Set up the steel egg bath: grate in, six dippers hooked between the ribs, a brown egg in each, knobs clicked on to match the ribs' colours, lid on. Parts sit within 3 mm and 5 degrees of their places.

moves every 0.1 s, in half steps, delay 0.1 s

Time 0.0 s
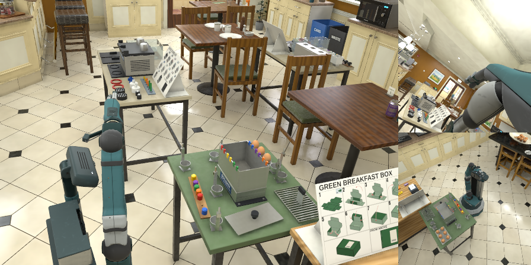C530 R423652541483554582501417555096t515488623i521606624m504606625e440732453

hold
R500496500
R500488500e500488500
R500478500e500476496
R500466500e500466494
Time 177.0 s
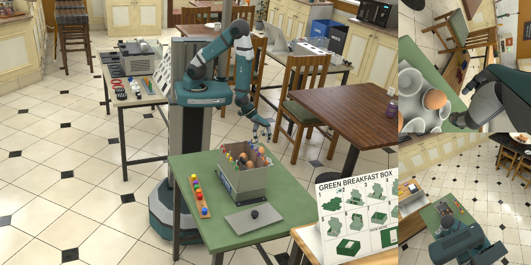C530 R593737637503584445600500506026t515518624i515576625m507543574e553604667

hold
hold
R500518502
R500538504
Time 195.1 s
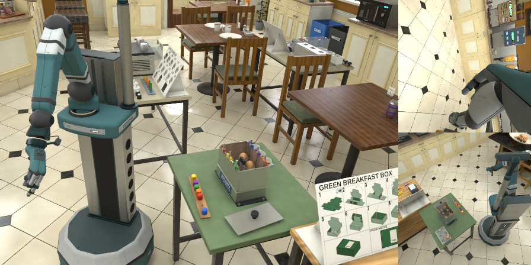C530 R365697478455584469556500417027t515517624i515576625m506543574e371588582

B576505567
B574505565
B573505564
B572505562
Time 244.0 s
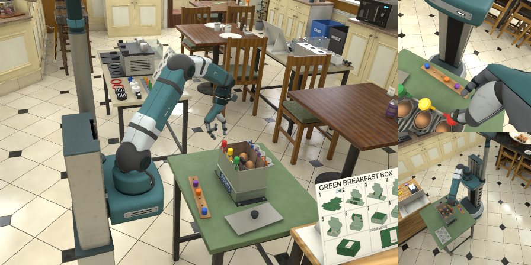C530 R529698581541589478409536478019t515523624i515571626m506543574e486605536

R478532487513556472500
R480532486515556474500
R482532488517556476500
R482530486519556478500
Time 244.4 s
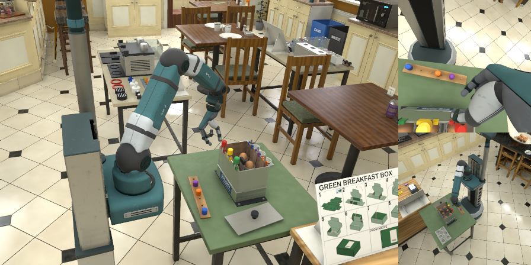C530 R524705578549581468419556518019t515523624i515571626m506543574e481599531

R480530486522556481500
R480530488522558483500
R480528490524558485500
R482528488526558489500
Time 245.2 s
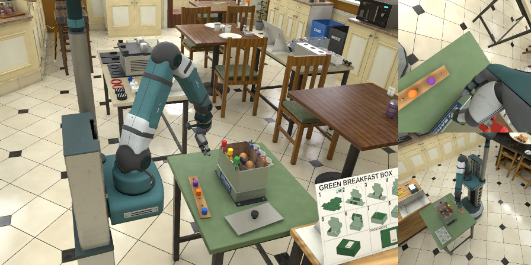C530 R516717573533585460476549584019t515523624i515571626m506543574e475592523

R480526486532554499500
R480526486534554501500
R482528486536554503500
R482534484536552505500
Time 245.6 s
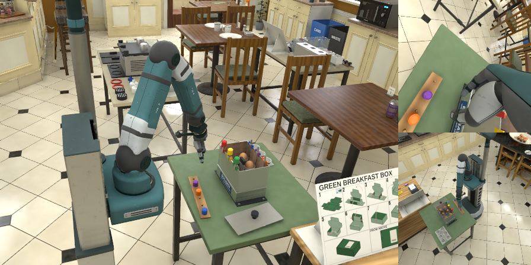C530 R512722571521592468509531595019t515523624i515571626m506543574e474590520

R482544484536550507500
R484566486532542507500
R488584488528534505500
R492578492518520504500
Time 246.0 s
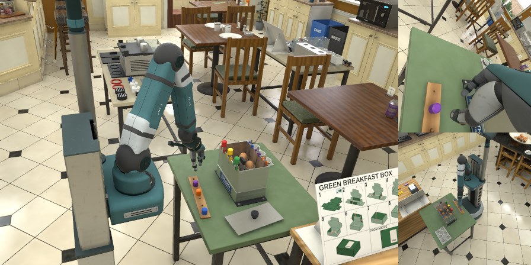C530 R507733568507599490546506589019t515523624i515571626m506543574e479594526

R496558496
R498530500
R500510500
hold
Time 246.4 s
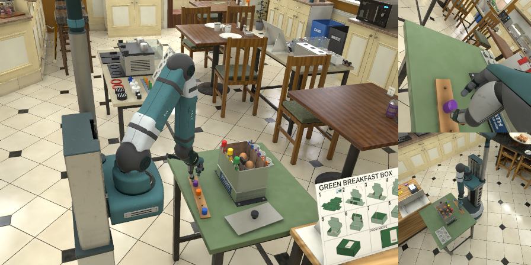C530 R506746568504600497553500585019t515523624i515571626m506543574e487605536

hold
R502516500
R502532500
R502536500
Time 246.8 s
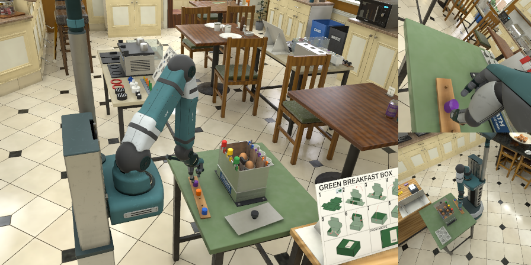C530 R506748567505600497553500585019t515523624i515571626m506543574e487606537

R500530500
R500518498
R500506500
hold
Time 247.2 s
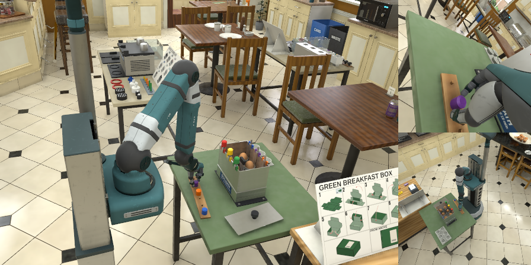C530 R506753567505600497553500585019t515523624i515571626m506543574e491612541

hold
Rt500505500i500493500
hold
Rt500505500i500493499
Rt500504500i501493500
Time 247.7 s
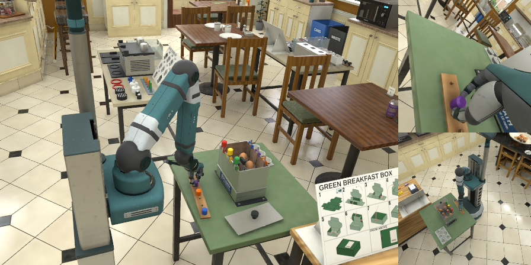C530 R506753568505600497553500585013t515527624i515566626m506543574e491612541

Rt500501500i500497500
Rt501515496i502484495m500500499
Rt503530488i505471486m500500497
Rt505539481i508463479
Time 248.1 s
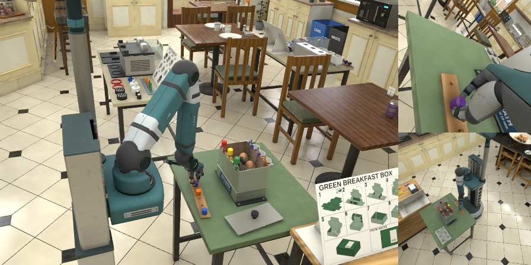C530 R506753568505600497553500585009t515529624i515562626m506544574e491612541

Rm500500497
Rt505539481i508463479m500500497
Rm500500497
Rm500500497
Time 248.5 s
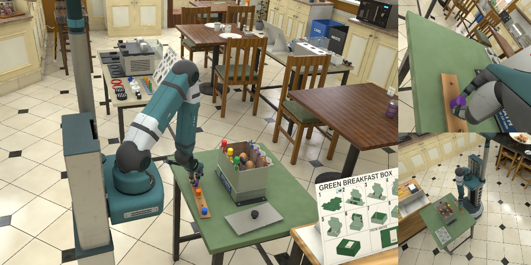C530 R506753568505600497553500585008t515530624i515561625m506544570e491612541

hold
R500498500m500500497
R500486500
R500472500m500500497
R500448498
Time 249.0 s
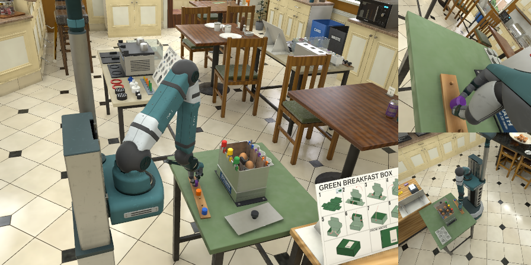C530 R506752568505600497553500585008t515530624i515561625m506544566e490611540

R500424498
R500402500m500501498
R500392500
R502388500
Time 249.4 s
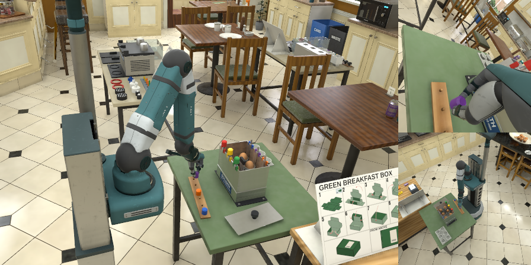C530 R506737568505600498553499585008t515530624i515561625m507544564e482598529

R506388500
R518390502498504502500
R534396505498508502500
R558410511500512500500
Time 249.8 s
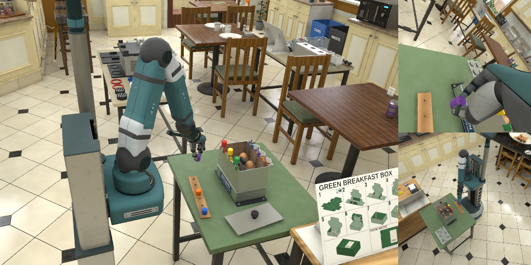C530 R507717568505600497554500584008t515530624i515561625m507545563e467584508

R580426512500514500500
R598448516500516500500
R608468515500516500500
R612480515500516500500
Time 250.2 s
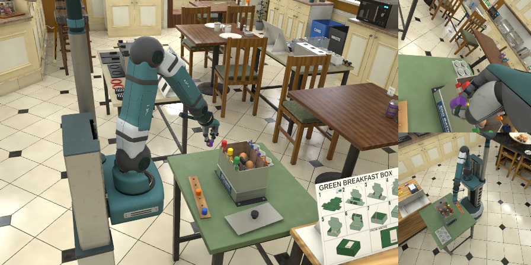C530 R523698571504600497562500578008t515530624i515561625m507545563e464582502

R614484513500516500500
R616484513500514498500
R616486513500512498500
R614486515500512498500
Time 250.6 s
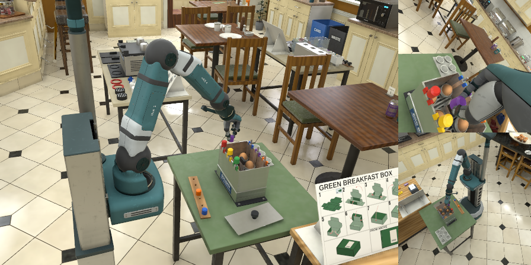C530 R546694575503600496571501571008t515530624i515561625m507545563e474586508

R612490513502512498500
R602506512502510498500
R584526510500508498500
R552542507
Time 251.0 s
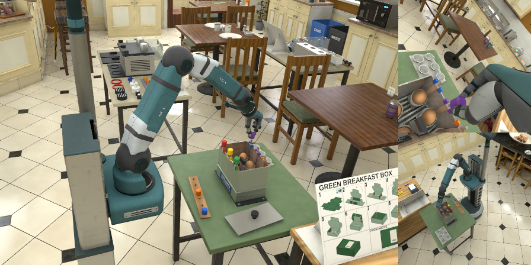C530 R568692578503600496576501565008t515530624i515561625m507545563e487593514

R522546501
R506530498
hold
R500502500
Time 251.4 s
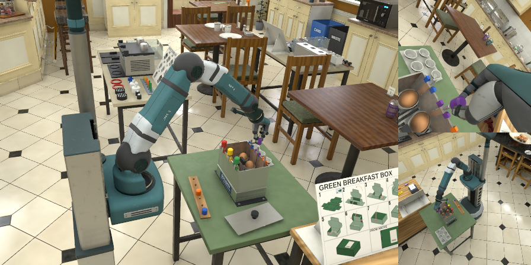C530 R575700579503600496577501564008t515530624i515561625m507545563e494598518

hold
R498502500
R498508500
R500516502
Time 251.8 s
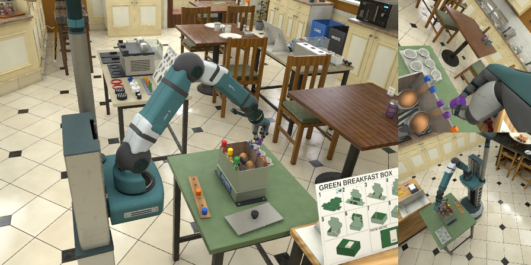C530 R575700579503600496577500564008t515530624i515561625m507545563e494598518

R500520502
R500520502
R498518500
R498518500
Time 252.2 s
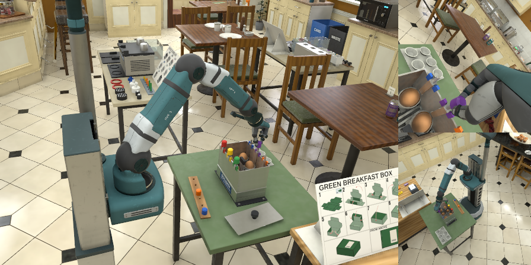C530 R575704579503600496577500564008t515530624i515561625m507545563e495599519

R500520500
R500520500
R500518500
R498524500500500500500
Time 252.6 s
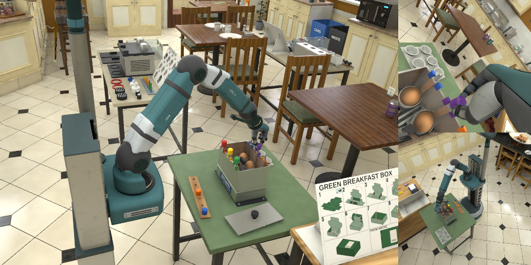C530 R575707579504600496577500564008t515530624i515561625m507545563e496601520

hold
hold
hold
R498510500t502521493i504479492
R498500500t501500500i500499500
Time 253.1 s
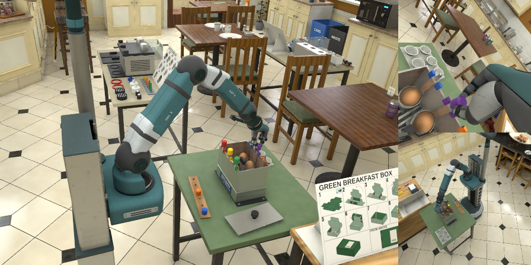C530 R575708579504600497577499564008t515530624i515561625m507545563e497601520

R498500500t500498500i500502500
R498500500t500496500i499504500
Rt500494500i500507500m500500502
Ri500507500m500497504
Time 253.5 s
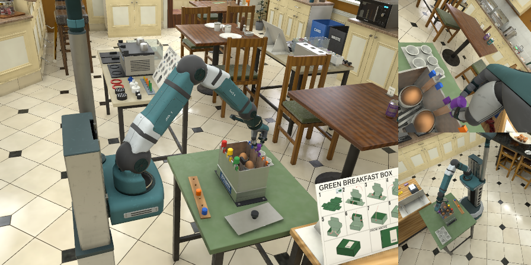C530 R575707579504600496577500564014t515527624i515565626m507545563e496601520

Rt500497500i500504500m500499506
Ri500501500m500500506
R500496500t500501500m500500506
R500478500m500500505
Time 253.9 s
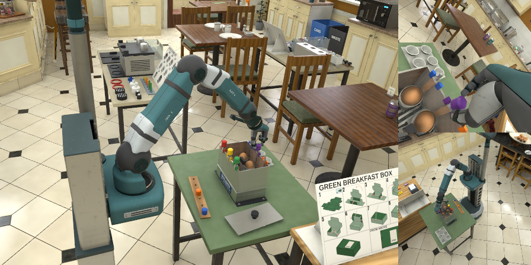C530 R575707579504600496577500564019t515523624i515571626m507544569e496601520

R500458500498498500500
R490440496490490500500m500500502
R478436495482478500500
R468456493472464503500
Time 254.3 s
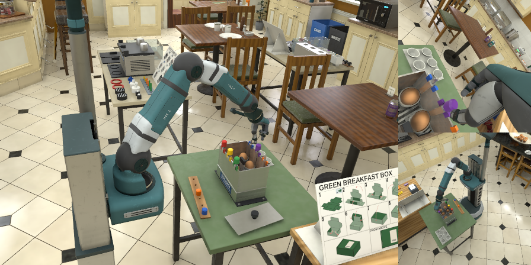C530 R573698579504600492574503568018t515524624i515571626m507543574e493598518

R462482491466454503500
R458498489464448505500
R456502487464446505500
R454502487466446507500
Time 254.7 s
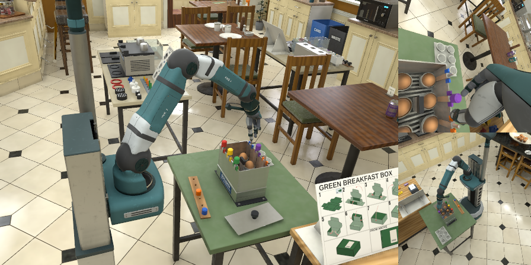C530 R567694576508596473552519583018t515524624i515571626m507543574e489595517

R456502487468446507500
R456504487470444509500
R456504487472444509500
R456502485474444511500
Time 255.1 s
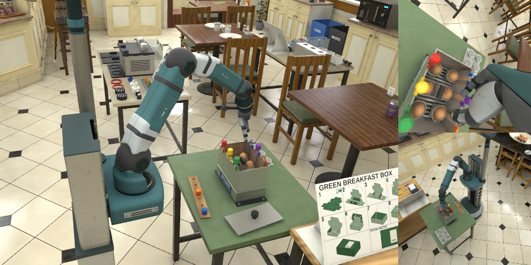C530 R557694572520587456510543590018t515524624i515571626m507543574e487595518

R456502485476444511500
R454502485476442513500
R454502483478442515500
R456502483480442514500
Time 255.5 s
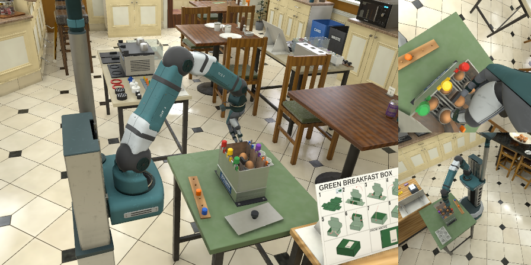C530 R548694569533581453470557577018t515524624i515571626m507543574e485594519

R458502481480442516500
R458502481482442518500
R456502481484442520500
R456502481484442520500
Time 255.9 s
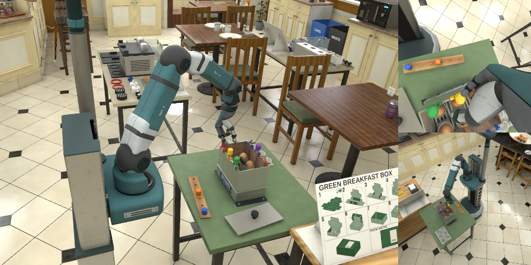C530 R539695565543580459436560549018t515524624i515571626m507543574e483593520

R458500481487442522500
R459500479489444524500
R459500479489444524500
R459500479491444526500
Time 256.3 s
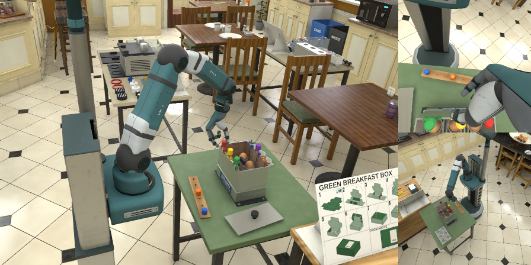C530 R530695561545584470414550512018t515524624i515571626m507543574e481592520

R460502481493444528500
R459502479493446530500
R459502479493446532500
R461510479495446534500
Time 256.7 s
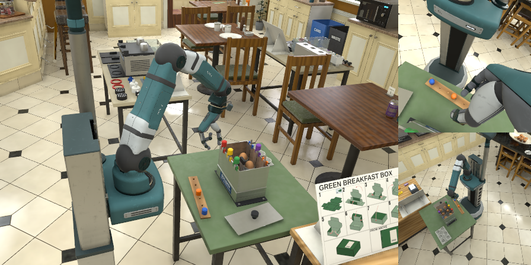C530 R522695558539590481409534478018t515524624i515571626m507543574e479592520

R462522481497448536500
R464546481497452536500
R466568483499456536500
R476590489501468528500
